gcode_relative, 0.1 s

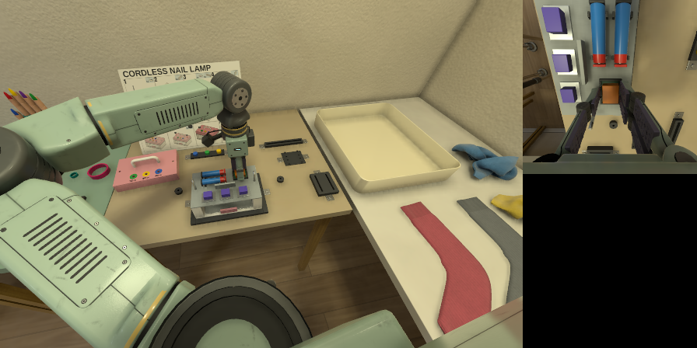R 646 -93 95, 0 0 -100, 99 -14 0, 32. Base. Camera 230 -25 546, 63 -21 -75, -31 -95 0

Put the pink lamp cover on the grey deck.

G91 G1 X0.1 Y0.5 Z3.0 A0.0 B0.0 C0.0 S39.9
